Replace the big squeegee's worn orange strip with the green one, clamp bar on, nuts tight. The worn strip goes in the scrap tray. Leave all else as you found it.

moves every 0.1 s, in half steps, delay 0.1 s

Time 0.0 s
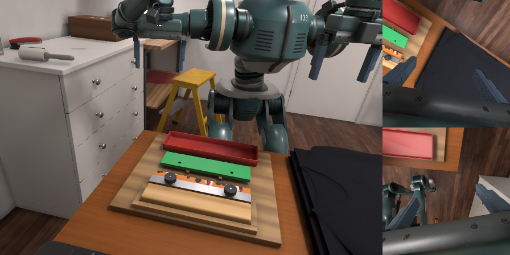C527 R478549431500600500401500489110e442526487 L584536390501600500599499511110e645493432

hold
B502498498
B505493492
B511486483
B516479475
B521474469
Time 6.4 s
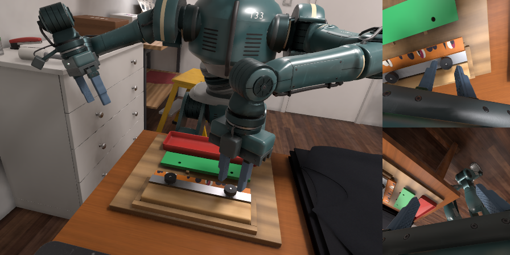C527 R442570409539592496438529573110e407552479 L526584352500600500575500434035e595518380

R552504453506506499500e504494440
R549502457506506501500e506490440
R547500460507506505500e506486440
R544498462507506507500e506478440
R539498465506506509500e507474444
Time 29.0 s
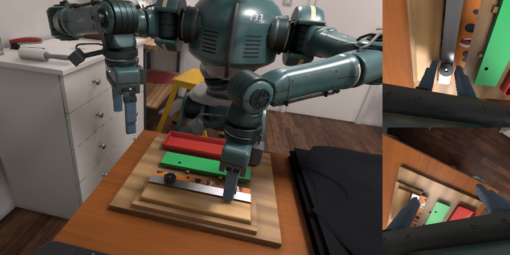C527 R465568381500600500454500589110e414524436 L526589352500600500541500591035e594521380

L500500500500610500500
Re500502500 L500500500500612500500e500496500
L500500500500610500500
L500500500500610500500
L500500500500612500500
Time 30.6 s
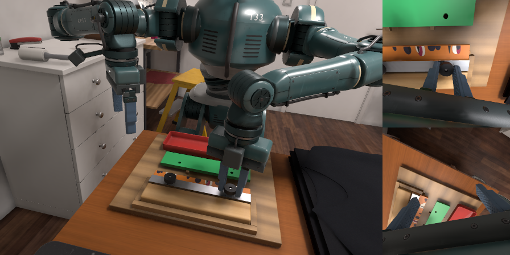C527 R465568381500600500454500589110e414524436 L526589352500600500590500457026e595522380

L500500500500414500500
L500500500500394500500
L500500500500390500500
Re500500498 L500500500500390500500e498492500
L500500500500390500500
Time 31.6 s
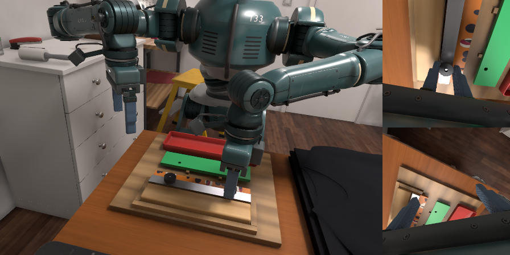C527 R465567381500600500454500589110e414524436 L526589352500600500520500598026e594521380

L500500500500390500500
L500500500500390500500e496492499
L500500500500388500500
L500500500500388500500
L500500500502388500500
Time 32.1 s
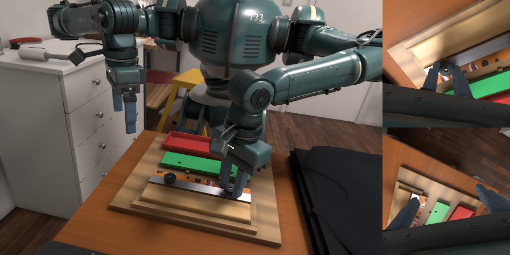C527 R465568381500600500454500589110e414524436 L526589352500600500428500570026e594520380

L500500500502388500500
L500500500500390500500
L500500500500388500500e500486502
L500500500500388500500
L500500500500390500500
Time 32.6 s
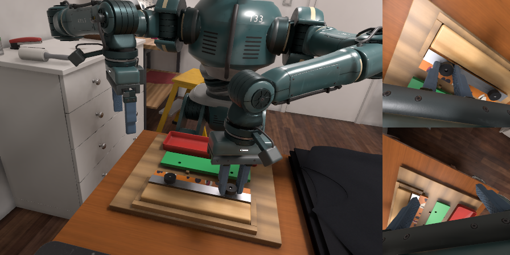C527 R465568381500600500454500589110e414524436 L526589352500600500401500486026e594518380

L500500500500390500500
L500498500500388500500
L500498500500386500500
L500498500500388500500
L500498500500396500500
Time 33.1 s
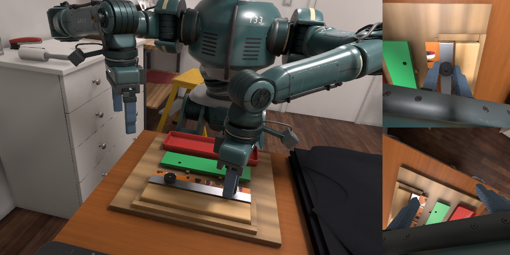C527 R465568381500600500454500589110e414525436 L526589352500600500468500405026e594517380

L500498500500434500500
L500498500500474500500
hold
hold
L500500500500544500510
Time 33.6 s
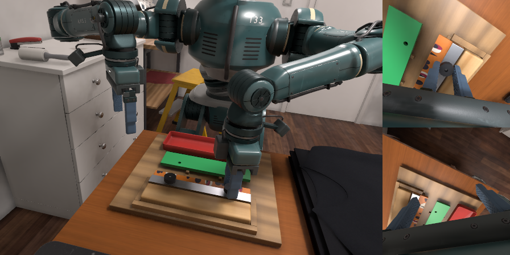C527 R465568381500600500454500589110e414525436 L526589352500600500507500400026e593516381

L500500500500590500509
L500500500500610500500
L500500500500612500500
L500500500500610500500
L500500500500610500500
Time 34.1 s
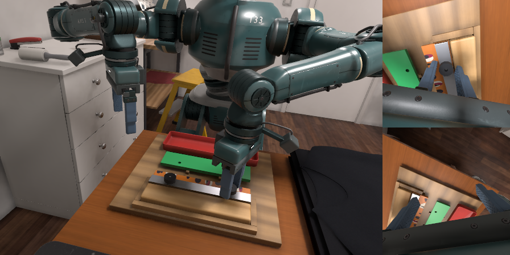C527 R465568381500600500454500589110e414525436 L526589352500600500433500426035e594518380

L500500500500610500500
L500500500500612500500
L500500500500612500500
L500500500500612500500
L500500500500610500500
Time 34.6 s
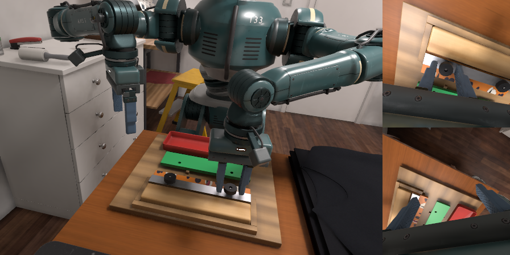C527 R465568381500600500454500589110e414525436 L526589352500600501402500518035e594520380

L500502500500610500500e500500500
L500500500500612502500
L500500500500612502500
L500502500500610500500
L500500500498610500500
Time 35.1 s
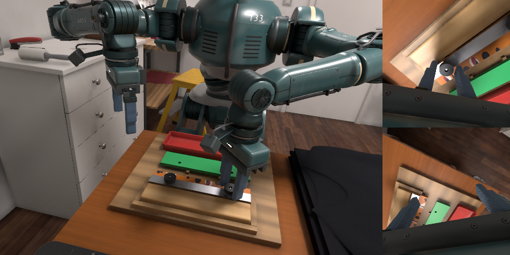C527 R465568381500600500454500589110e414524436 L526589352500600501462499593035e594521380

L500500500498612500500
L500500500500610500500
L500500500500610500500
L500500500500610500500
L500500500500612500500
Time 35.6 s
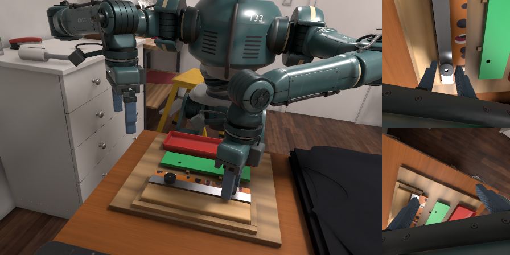C527 R465568381500600500454500589110e414524436 L526589352500600500558500582035e594522380

L500500500500612500500
L500500500500612500500
L500500500500610500500
L500500500500612500500
L500500500500604500500
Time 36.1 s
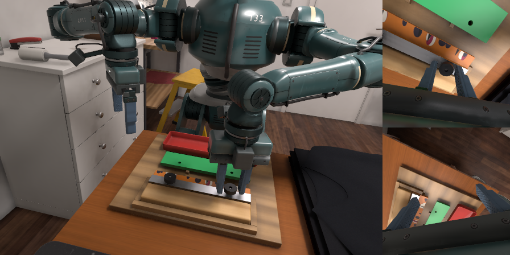C527 R465568381500600500454500589110e414524436 L526589352500600500600500495035e595523380

L500500500500566500500
L500500500500526500500
hold
hold
L500500500500498500487
hold
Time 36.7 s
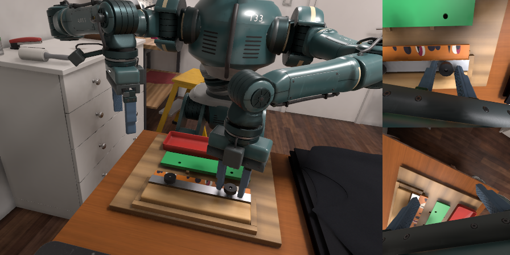C527 R465568381500600500454500589110e414524436 L526589352500600500590500456035e595523380

hold
hold
L500500500500494500500
L500500500500456500500
L500500500500416500500
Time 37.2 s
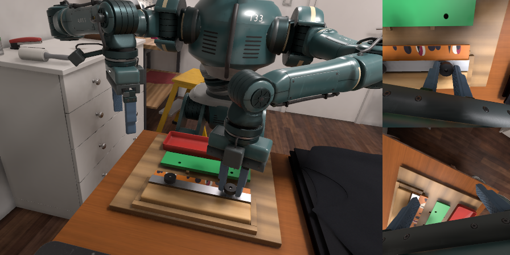C527 R465568381500600500454500589110e414524436 L526589352500600500591500458025e595523380

L500500500500396500500
L500500500500392500500
L500500500500392500500
L500500500500390500500
L500500500500392500500
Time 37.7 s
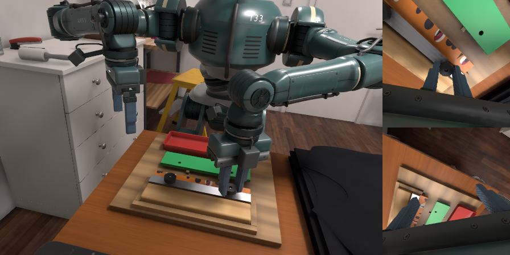C527 R465568381500600500454500589110e414524436 L526589352500600500590500543025e595524380

L500500500500390500500
L500498500500390500500
L500498500500392500500e500492500
L500498500502392500500
L500498500502390500500
